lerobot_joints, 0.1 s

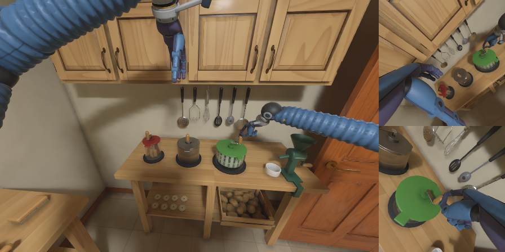R joints 96 55 -92 102 -104 65 -146, 771 -297 222, -8 -3 -100, 96 28 -8, 0, tips 34 90 107, 28 121 141, 6 31 68, -9 29 62. L joints 123 38 -74 114 92 -104 75, 530 80 605, 0 0 -100, -100 0 0, 116, tips 15 27 139, 23 -111 142, 6 -111 142, -11 -112 137. Torso joints 436. Camera 91 6 637, 90 8 -43, 9 -100 0
{"right_j1.pos": 95.9, "right_j2.pos": 55.4, "right_j3.pos": -91.7, "right_j4.pos": 102.1, "right_j5.pos": -104.3, "right_j6.pos": 64.6, "right_j7.pos": -145.7, "right_grip.pos": 0, "right_thumb_x.pos": 34.4, "right_thumb_y.pos": 89.7, "right_thumb_z.pos": 106.8, "right_index_x.pos": 28.4, "right_index_y.pos": 121.2, "right_index_z.pos": 140.7, "right_middle_x.pos": 5.5, "right_middle_y.pos": 30.8, "right_middle_z.pos": 67.6, "right_ring_x.pos": -9.0, "right_ring_y.pos": 28.8, "right_ring_z.pos": 61.7, "left_j1.pos": 122.7, "left_j2.pos": 37.8, "left_j3.pos": -73.7, "left_j4.pos": 113.5, "left_j5.pos": 91.8, "left_j6.pos": -103.7, "left_j7.pos": 75.4, "left_grip.pos": 100, "left_thumb_x.pos": 15.1, "left_thumb_y.pos": 26.8, "left_thumb_z.pos": 138.8, "left_index_x.pos": 23.1, "left_index_y.pos": -110.9, "left_index_z.pos": 142.2, "left_middle_x.pos": 6.0, "left_middle_y.pos": -110.8, "left_middle_z.pos": 142.1, "left_ring_x.pos": -10.6, "left_ring_y.pos": -111.5, "left_ring_z.pos": 137.5, "t1.pos": 436.0}

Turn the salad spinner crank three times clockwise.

{"right_j1.pos": 96.0, "right_j2.pos": 57.4, "right_j3.pos": -91.4, "right_j4.pos": 106.3, "right_j5.pos": -105.0, "right_j6.pos": 65.8, "right_j7.pos": -143.4, "right_grip.pos": 0, "right_thumb_x.pos": 34.3, "right_thumb_y.pos": 89.5, "right_thumb_z.pos": 106.9, "right_index_x.pos": 27.7, "right_index_y.pos": 116.9, "right_index_z.pos": 142.5, "right_middle_x.pos": 5.5, "right_middle_y.pos": 30.8, "right_middle_z.pos": 67.5, "right_ring_x.pos": -8.8, "right_ring_y.pos": 28.0, "right_ring_z.pos": 62.3, "left_j1.pos": 122.8, "left_j2.pos": 37.8, "left_j3.pos": -73.7, "left_j4.pos": 113.4, "left_j5.pos": 91.9, "left_j6.pos": -103.8, "left_j7.pos": 75.3, "left_grip.pos": 100, "left_thumb_x.pos": 15.1, "left_thumb_y.pos": 26.8, "left_thumb_z.pos": 138.8, "left_index_x.pos": 23.1, "left_index_y.pos": -110.9, "left_index_z.pos": 142.2, "left_middle_x.pos": 6.0, "left_middle_y.pos": -110.8, "left_middle_z.pos": 142.1, "left_ring_x.pos": -10.6, "left_ring_y.pos": -111.5, "left_ring_z.pos": 137.5, "t1.pos": 434.7}
